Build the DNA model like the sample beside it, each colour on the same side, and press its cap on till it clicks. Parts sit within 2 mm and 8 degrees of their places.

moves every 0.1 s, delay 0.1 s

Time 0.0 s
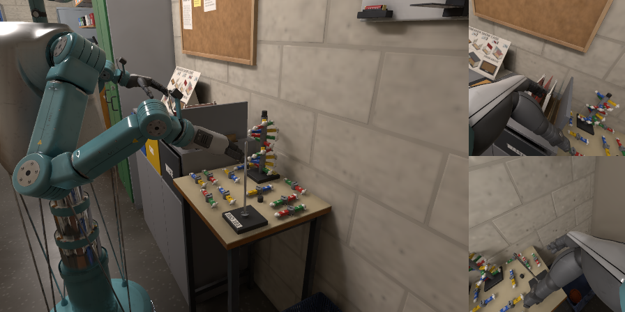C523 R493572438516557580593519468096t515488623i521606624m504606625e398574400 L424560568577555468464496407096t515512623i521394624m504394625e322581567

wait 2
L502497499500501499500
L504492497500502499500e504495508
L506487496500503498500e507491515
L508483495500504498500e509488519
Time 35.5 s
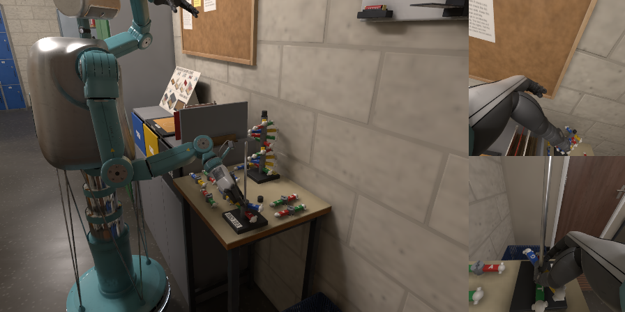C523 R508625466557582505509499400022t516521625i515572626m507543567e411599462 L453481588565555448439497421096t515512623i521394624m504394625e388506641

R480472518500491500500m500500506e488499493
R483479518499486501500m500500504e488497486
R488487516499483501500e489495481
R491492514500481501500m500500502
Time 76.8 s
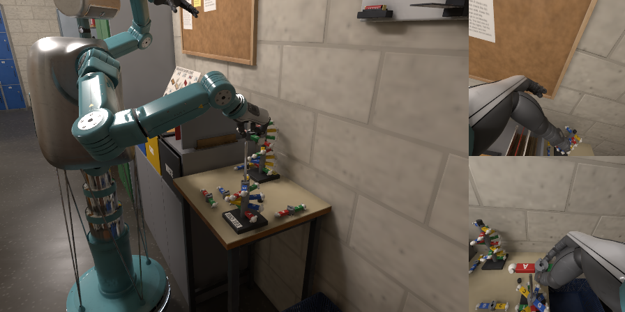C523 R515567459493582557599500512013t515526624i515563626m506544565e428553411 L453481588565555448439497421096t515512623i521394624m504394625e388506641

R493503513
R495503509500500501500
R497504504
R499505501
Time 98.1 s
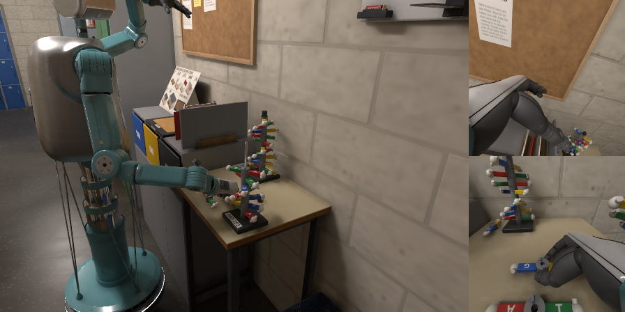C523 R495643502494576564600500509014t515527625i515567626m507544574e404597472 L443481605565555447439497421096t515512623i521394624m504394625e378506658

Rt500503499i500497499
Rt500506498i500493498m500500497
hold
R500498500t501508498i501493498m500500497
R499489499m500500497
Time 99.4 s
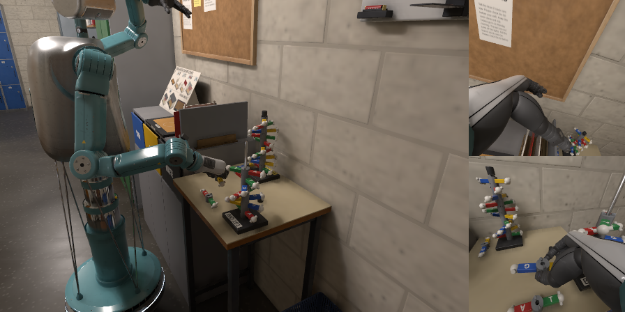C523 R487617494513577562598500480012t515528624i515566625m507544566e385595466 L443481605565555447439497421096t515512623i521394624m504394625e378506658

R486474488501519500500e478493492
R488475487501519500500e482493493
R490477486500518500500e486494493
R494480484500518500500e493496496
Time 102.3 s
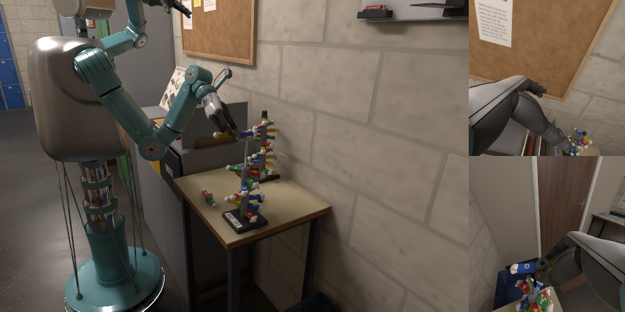C523 R503568463563577488481500402013t515528624i515566625m507545565e434590494 L443481605565555447439497421096t515512623i521394624m504394625e378506658

R510501503500501500500
R520502505
R521503506499501500500
R515503504499501500500
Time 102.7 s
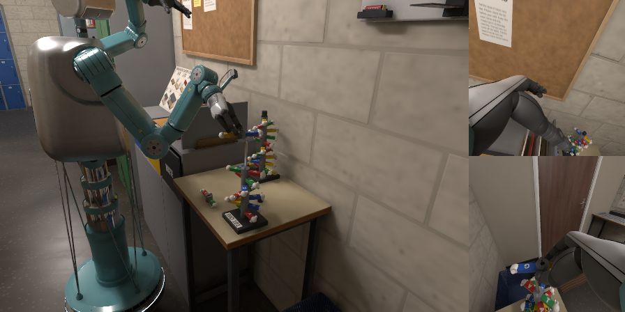C523 R509569465563577487480500402013t515528624i515566625m507545565e437588496 L443481605565555447439497421096t515512623i521394624m504394625e378506658

R507503502
R502505500
R500507500
R500507500
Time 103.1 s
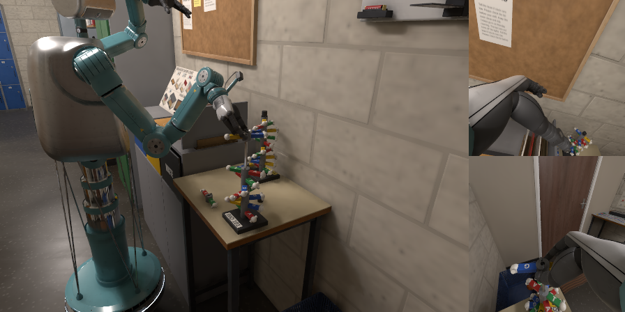C523 R511571465563577486479499402013t515528624i515566625m507545565e436588497 L443481605565555447439497421096t515512623i521394624m504394625e378506658

R500507500
R499509500
R499518500e489507497
R500528500e484510497
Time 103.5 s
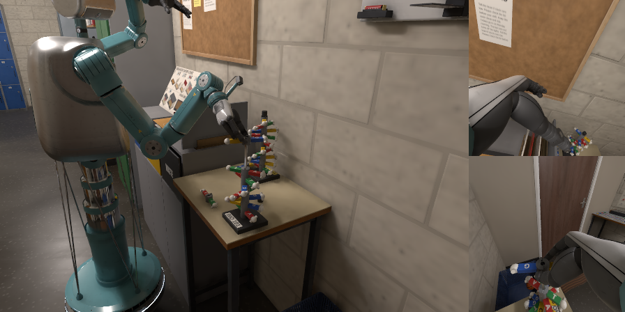C523 R511575465563577486479499402013t515528624i515566625m507545565e433590496 L443481605565555447439497421096t515512623i521394624m504394625e378506658

R500536500e479511499
R500538500e479511500
R500529500e484508499
R500518500
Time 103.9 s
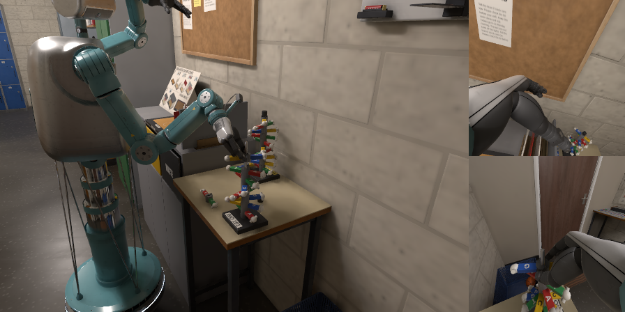C523 R511590465563577486479499402013t515528624i515566625m507545565e425595496 L443481605565555447439497421096t515512623i521394624m504394625e378506658

R500511500
R500508500
R500504500
hold
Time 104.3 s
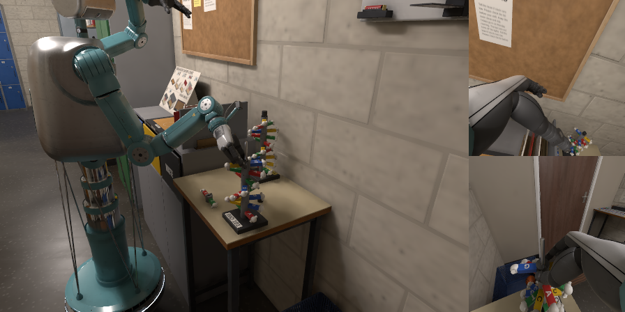C523 R511593465563577486479499402013t515528624i515566625m507545565e423595496 L443481605565555447439497421096t515512623i521394624m504394625e378506658

hold
Rt500504499i500496499
Rt499500500i500499500
R500499500t500499500i500501500
Rt500498500i500502500
Rt500498500i500502500
R499499500t500497500i500503500
R493492501t500491500i500508500m500499504
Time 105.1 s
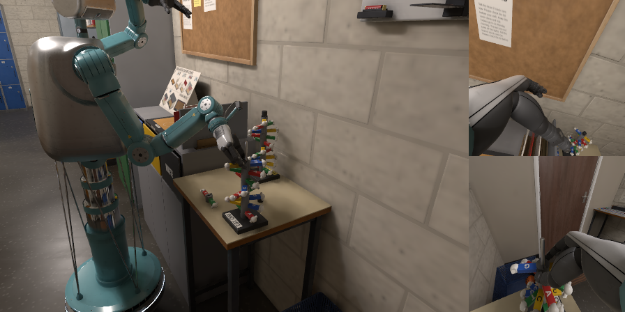C523 R511593465563577486479499402017t515525624i515569625m507545565e423595496 L443481605565555447439497421096t515512623i521394624m504394625e378506658

R483485501t500489500i500510500m500499506
R468485501m500499507
R455491500m499500505e470510496
R453504501500497502500m499500504
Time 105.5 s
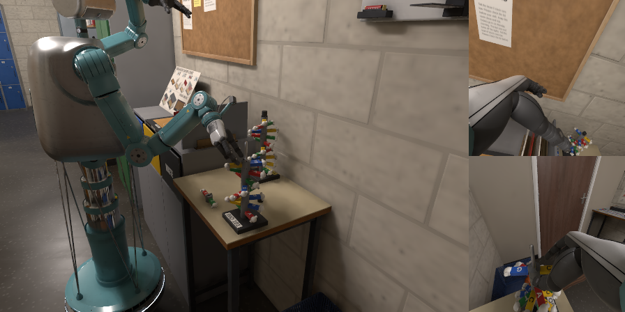C523 R501588466563577486480499402031t515515624i515578625m507544571e416598495 L443481605565555447439497421096t515512623i521394624m504394625e378506658

R458515503500493503500
R472518503501489505500
R485515502501485507500
R492514502500483507500e480501482
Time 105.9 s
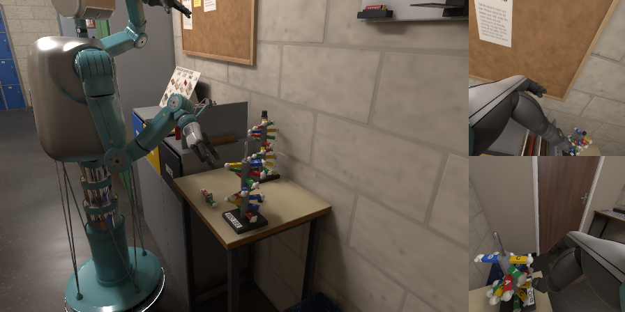C523 R486593467560580495492499400032t515514624i515579625m506544574e400601492 L443481605565555447439497421096t515512623i521394624m504394625e378506658

R495514502500482507500e481499471
R495514503500482506500e482495460
R496514503499482505500e481491453
R496515504499482505500e481489456
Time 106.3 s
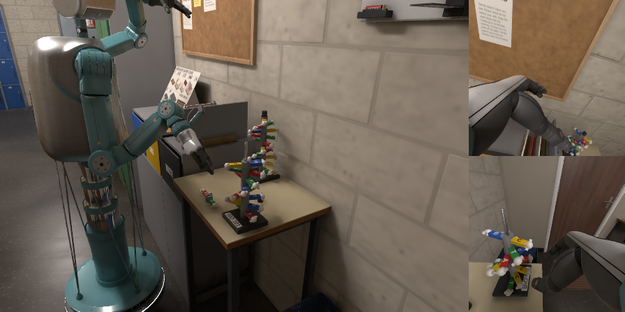C523 R483600469552585509518499402032t515514624i515579625m506544574e392599476 L443481605565555447439497421096t515512623i521394624m504394625e378506658

R495515504499482505500e481489467
R495515505499481504500e480490476
R495514506499481503500
R495513507499481502500
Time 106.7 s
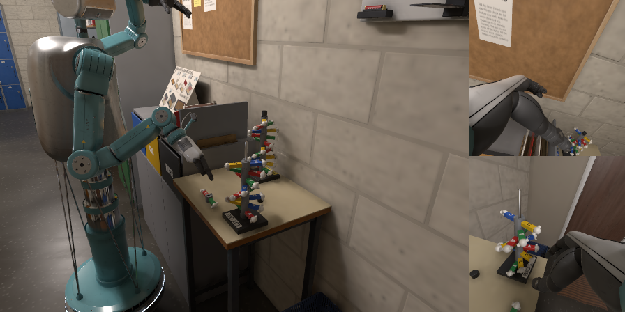C523 R481606471542589520544499410032t515514624i515579625m506544574e384594465 L443481605565555447439497421096t515512623i521394624m504394625e378506658

R495513507499481502500
R496513507499481501500
R497512508500481501500
R498512509500481500500
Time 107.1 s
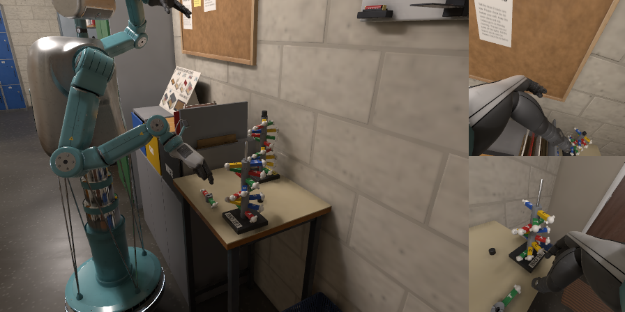C523 R478612475533590529568499426032t515514624i515579625m506544574e378589457 L443481605565555447439497421096t515512623i521394624m504394625e378506658

R499512509501482500500
R500513509501482500500e498484477
R501513508502481499500
R502514508502481499500
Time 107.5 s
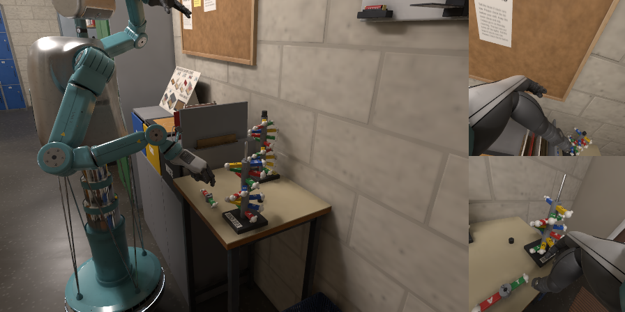C523 R478617479523590537585500448032t515514624i515579625m506544574e377583447 L443481605565555447439497421096t515512623i521394624m504394625e378506658

R502513508503481499500
R503514509503481499500
R504514509504482499500
R504513509505482499500
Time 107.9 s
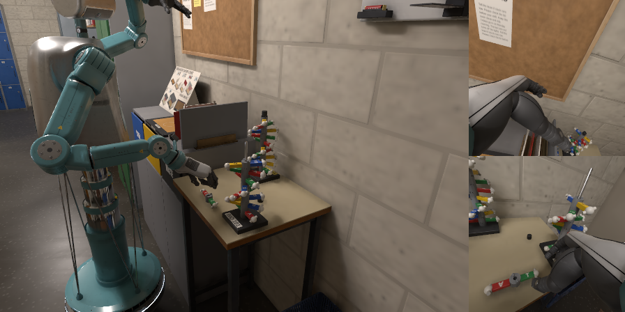C523 R478623483513588546596500474032t515514624i515579625m506544574e382575438 L443481605565555447439497421096t515512623i521394624m504394625e378506658

R504513509505482499500
R504513509505483499500
R503512508505486500500
R503511508504490501500
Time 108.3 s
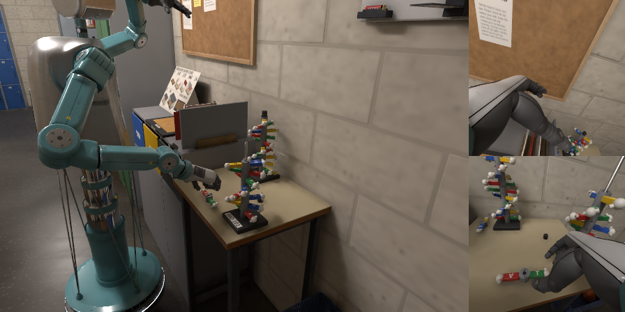C523 R479629487501584554600500499032t515514624i515579625m506544574e397563428 L443481605565555447439497421096t515512623i521394624m504394625e378506658

R502510507503493500500e532479492
R501507504
hold
hold
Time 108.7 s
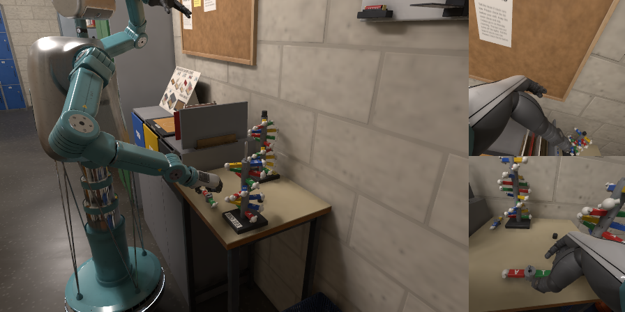C523 R480632489496582557600500508032t515514624i515579625m506544574e405558426 L443481605565555447439497421096t515512623i521394624m504394625e378506658

R500499501
hold
hold
hold
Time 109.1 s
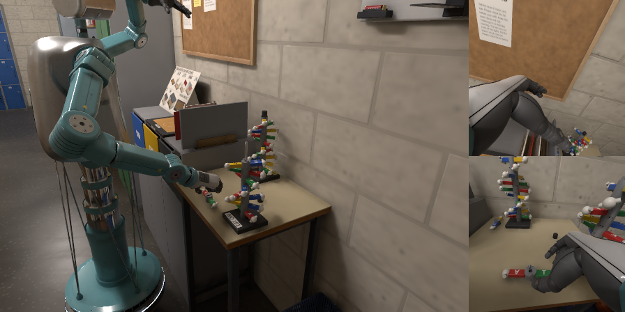C523 R480632489496582557600500507032t515514624i515579625m506544574e405558426 L443481605565555447439497421096t515512623i521394624m504394625e378506658

hold
R499510506t500506500i500495500
R499520513
R499522515i500495500
R499518513500500501500t500504500i500495500
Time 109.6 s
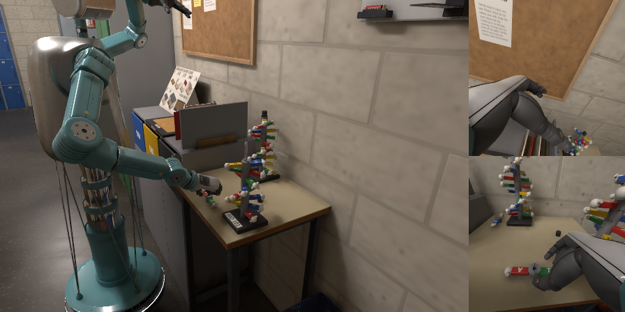C523 R480638494496582557600500507025t515519624i515575625m506544574e404565430 L443481605565555447439497421096t515512623i521394624m504394625e378506658

R499513509t500504500i500495500
R500509506t500504500i500495500
Rt500504500i500495500
Rt500504500i500495500
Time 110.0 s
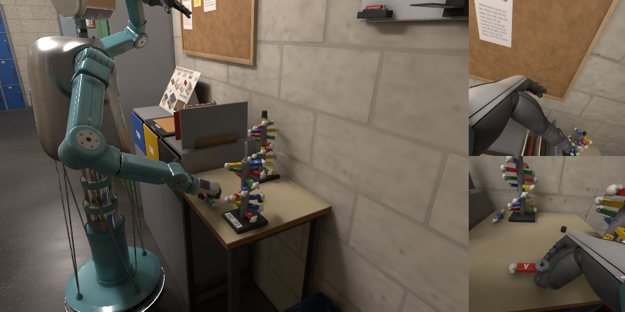C523 R480643497495582557600501507018t515523624i515570625m506544574e404569433 L443481605565555447439497421096t515512623i521394624m504394625e378506658

Rt500504500i500495500
Rt500505500i500495500
Rt500505500i500497500
R500498500t500503499i500496499
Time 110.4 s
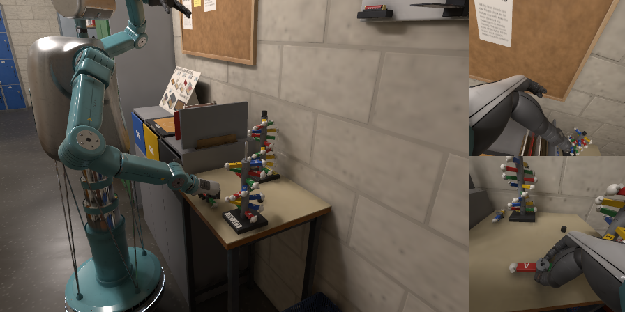C523 R479642497495582557600500507014t515526625i515566626m506544574e404569433 L443481605565555447439497421096t515512623i521394624m504394625e378506658

R500489500t501506498i501493498m500500497
R500476499
R501462498501504500500t501508498i501492498m500500497
R503453496501510500500m500500497
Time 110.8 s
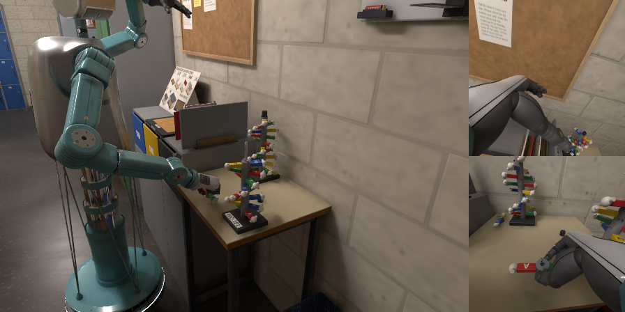C523 R480633496497582558600500505013t515527624i516565625m506544571e400568431 L443481605565555447439497421096t515512623i521394624m504394625e378506658

R504452493500515500500m500500497
R505456490499518500500m500500497
R507459489500519500500
R508460488500519500500m500500497
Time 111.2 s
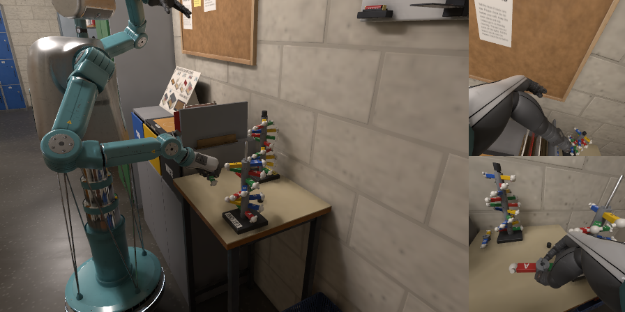C523 R482614492511582556598501480013t515527624i516565625m506544568e388574436 L443481605565555447439497421096t515512623i521394624m504394625e378506658

R509460487500519500500
R511461486500519500500
R513463484500519500500m500501498
R515464483500519500500
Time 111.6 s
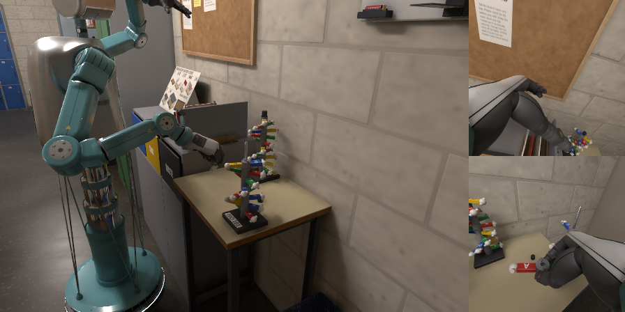C523 R488597486526582551589501454013t515527624i516565625m506544565e390579440 L443481605565555447439497421096t515512623i521394624m504394625e378506658

R516465482500519500500
R516465481499519500500
R516466480499519500500
R515466479500519500500e535491497
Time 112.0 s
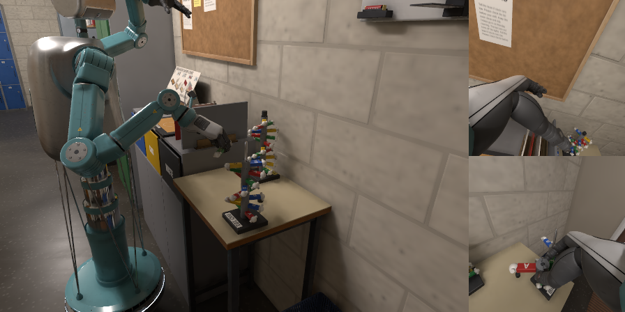C523 R495582477540582541572500431013t515527624i516565625m506545564e403579441 L443481605565555447439497421096t515512623i521394624m504394625e378506658

R515468478500519500500e535487496
R515471477499519500500e533485496
R515478477499517500500e528486497
R515484477500515500500e522487498
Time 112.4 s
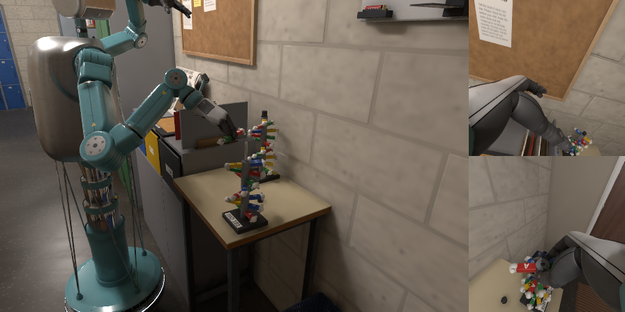C523 R502569467550582529551500414013t515527624i516565625m506545564e417574440 L443481605565555447439497421096t515512623i521394624m504394625e378506658

R514492479500509500500
R512497482500504500500
R507500489
hold
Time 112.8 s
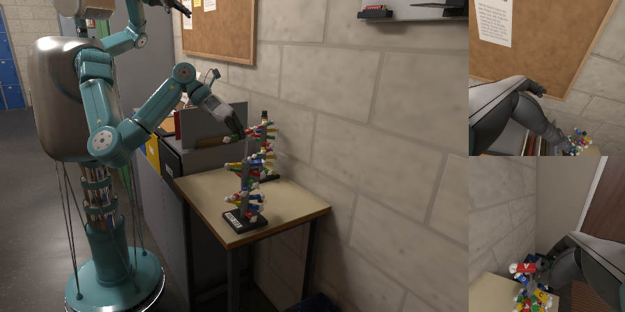C523 R507567460552582525543501410013t515527624i516565625m506545564e420571440 L443481605565555447439497421096t515512623i521394624m504394625e378506658

hold
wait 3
R500501501
hold
hold
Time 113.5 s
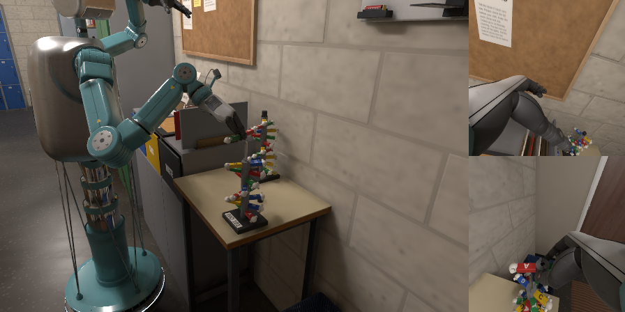C523 R507568460552582525543500410013t515527624i516565625m506545564e420571440 L443481605565555447439497421096t515512623i521394624m504394625e378506658

hold
R505500506500502500500
R510502512499503500500
R510503513499503500500
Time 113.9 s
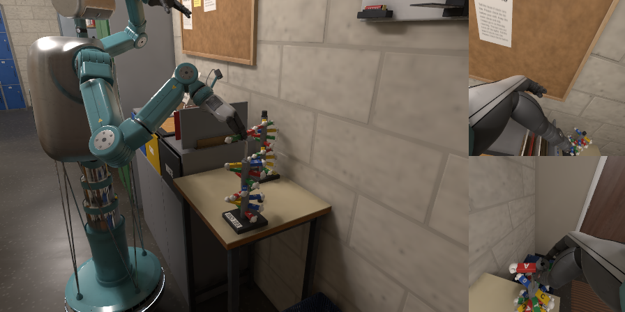C523 R509568462552582523541500409013t515527624i516565625m506545564e423570440 L443481605565555447439497421096t515512623i521394624m504394625e378506658

R507503510
R503504505
R501505501501500500500
R500507500
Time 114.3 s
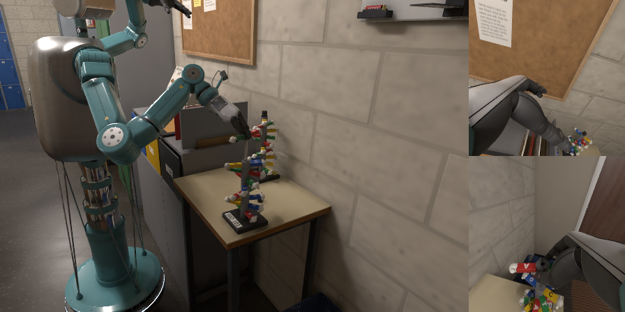C523 R511570465553582522539500408013t515527624i516565625m506545564e425570441 L443481605565555447439497421096t515512623i521394624m504394625e378506658

R500507500
R500508500e497500498
R500509500
R500513500
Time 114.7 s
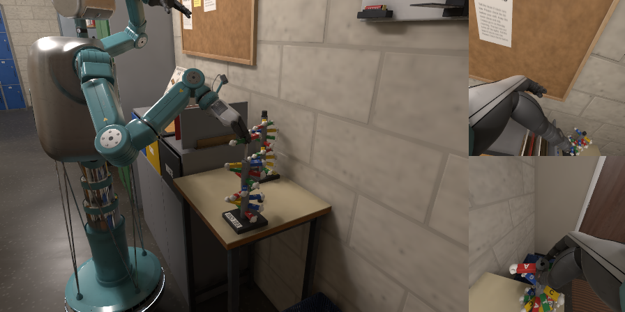C523 R511573465553582523539500408013t515527624i516565625m506545564e424571441 L443481605565555447439497421096t515512623i521394624m504394625e378506658

R500517500
R500522500
R500524500
R500521500
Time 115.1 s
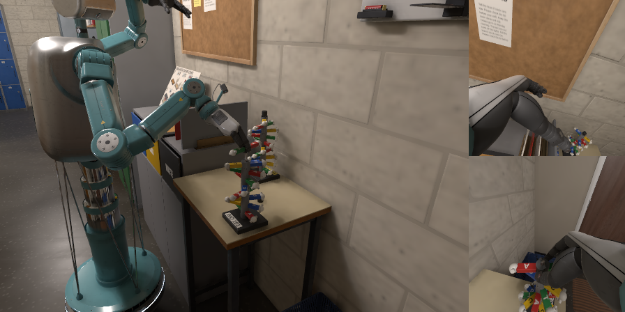C523 R511582465553582523539500408013t515527624i516565625m506545564e419575442 L443481605565555447439497421096t515512623i521394624m504394625e378506658

R500515501
R500511501
R500508500e498499499
R500505500
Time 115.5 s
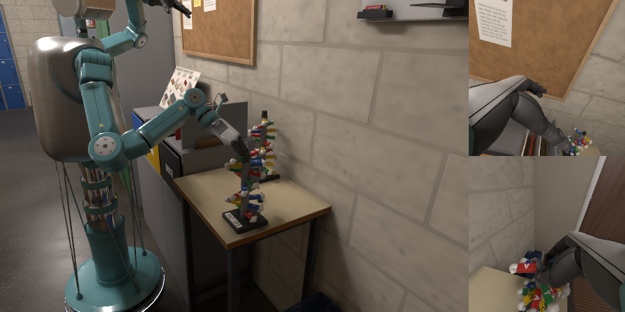C523 R511587465553582523539500408013t515527624i516565625m506545564e417576443 L443481605565555447439497421096t515512623i521394624m504394625e378506658

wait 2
Rt500503499i500496499
R500500501t499500500i500499500
Rt500499500i500501500
Rt500498500i500502500
Rt500497500i500502500
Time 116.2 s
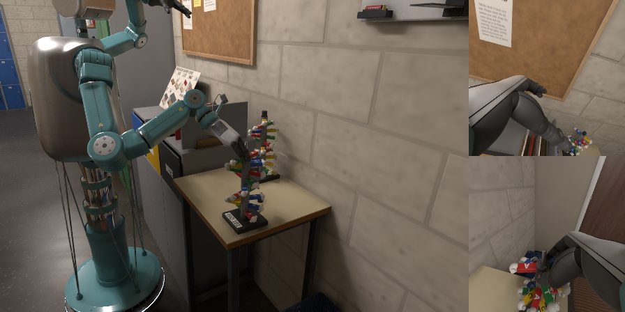C523 R511587465553582523539500408015t515526624i515567626m506545564e417576442 L443481605565555447439497421096t515512623i521394624m504394625e378506658

R499498500t500497500i500502500
R494490501t500492500i500509500m500499504
R487482504t500491501i500511500m500499507
R478482517500499500500t500492500m500499507
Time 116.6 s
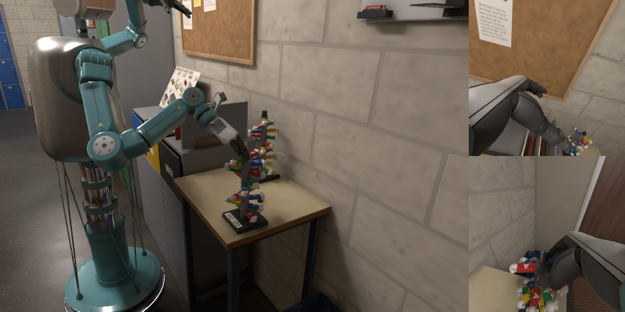C523 R508583466553582523539500408026t515519624i515575626m506544568e417576442 L443481605565555447439497421096t515512623i521394624m504394625e378506658

R472488530500497501500m500500506e500501501
R477496532498492503500
R486503528497486505500
R492506524497483506500m500500501
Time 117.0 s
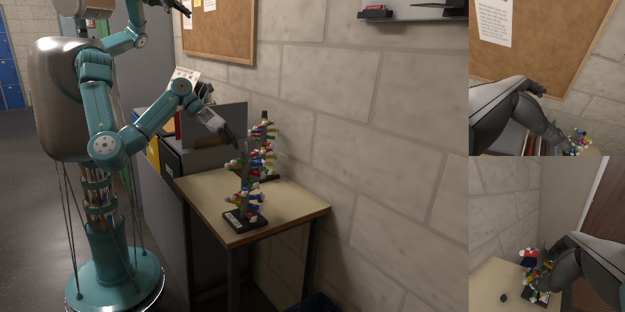C523 R499581478547584526549499413032t515515624i515579626m506544573e417576442 L443481605565555447439497421096t515512623i521394624m504394625e378506658

R494506521497482506500
R495506520496482506500
R496506519495482506500e505490493
R496506519495482505500e506489493
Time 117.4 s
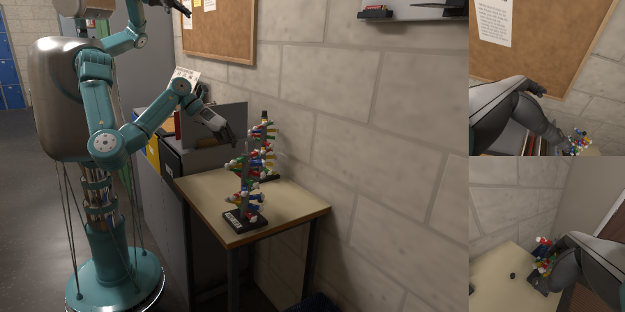C523 R496584487532590531570500429032t515515624i515579626m506544574e419573440 L443481605565555447439497421096t515512623i521394624m504394625e378506658

R496507520495482505500e506491495
R497508520495482504500e507492497
R497507520495482504500e509491497
R497508521495482504500e510491498
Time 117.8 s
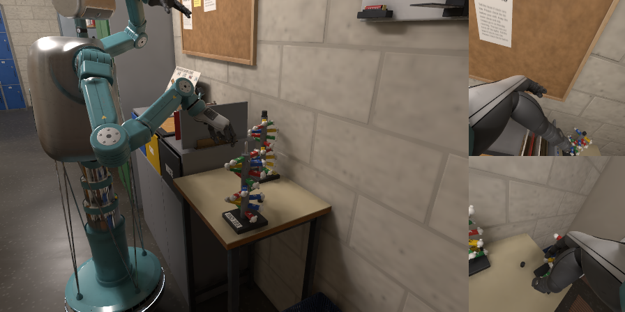C523 R493587495517594530587500450032t515515624i515579626m506544574e422569438 L443481605565555447439497421096t515512623i521394624m504394625e378506658

R498508521494483503500
R498508520494483502500
R498508520494482502500
R499508520493482502500
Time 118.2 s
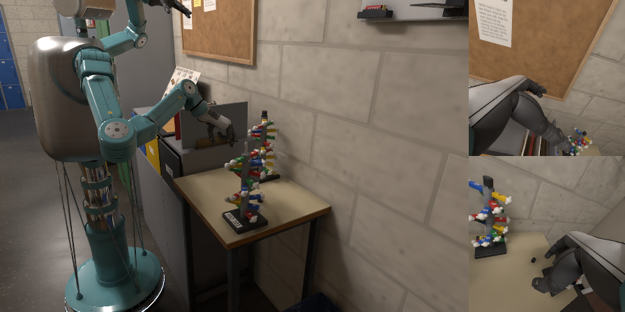C523 R492591504507597524597500474032t515515624i515579626m506544574e427565439 L443481605565555447439497421096t515512623i521394624m504394625e378506658

R500508521493482501500
R500509521494482501500
R500509521494483501500
R500509521494483500500
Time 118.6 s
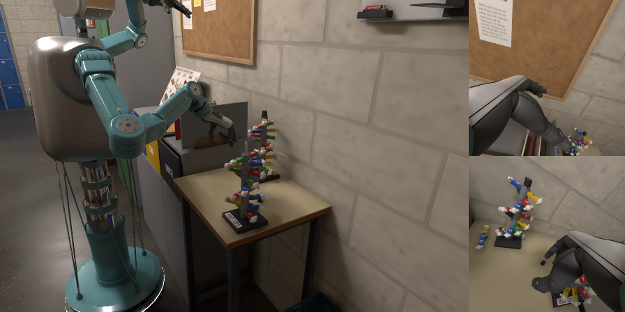C523 R492595512500599515600500500032t515515624i515579626m506544574e433564442 L443481605565555448439497421096t515512623i521394624m504394625e378506658

R501509520493482499500
R501509520493482499500
R501509520494483499500
R501510521494483498500
